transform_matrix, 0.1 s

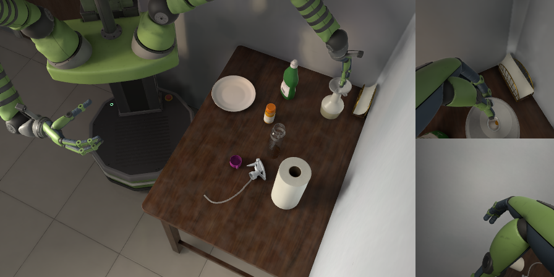R 571 -2 505, -20 97 15, 98 20 0, 118, tips 15 -28 141, 23 110 144, 6 110 144. L 308 915 169, 42 3 -91, 75 -57 33, 3, tips 15 -29 147, 23 -46 144, 6 -47 143. Camera 1227 278 1487, -49 4 -87, 13 99 -3
right matrix: 0.027 0.980 -0.196 0.571 -0.148 0.198 0.969 -0.002 0.989 0.003 0.151 0.505; gripper: 0.118; thumb: 0.015 -0.028 0.141; index: 0.023 0.110 0.144; middle: 0.006 0.110 0.144
left matrix: 0.509 0.752 0.418 0.308 0.820 -0.571 0.028 0.915 0.260 0.328 -0.908 0.169; gripper: 0.003; thumb: 0.015 -0.029 0.147; index: 0.023 -0.046 0.144; middle: 0.006 -0.047 0.143

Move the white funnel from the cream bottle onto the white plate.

right matrix: 0.025 0.980 -0.196 0.571 -0.149 0.198 0.969 -0.002 0.989 0.005 0.151 0.505
left matrix: 0.510 0.752 0.417 0.308 0.820 -0.572 0.029 0.916 0.260 0.327 -0.908 0.170; gripper: 0.000; thumb: 0.016 -0.037 0.146; index: 0.022 -0.040 0.142; middle: 0.006 -0.046 0.142
